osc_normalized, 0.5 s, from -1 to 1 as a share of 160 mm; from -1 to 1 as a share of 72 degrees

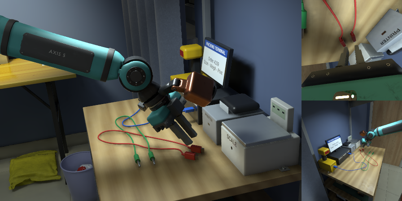R 799 -210 877, 53 -22 -82, 70 65 28, 20. Camera 500 -1044 1338, 22 90 -37, 96 -27 -9

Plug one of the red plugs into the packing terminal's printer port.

[0.006, -0.001, -0.096, 0.000, 0.000, 0.009, 0.64]
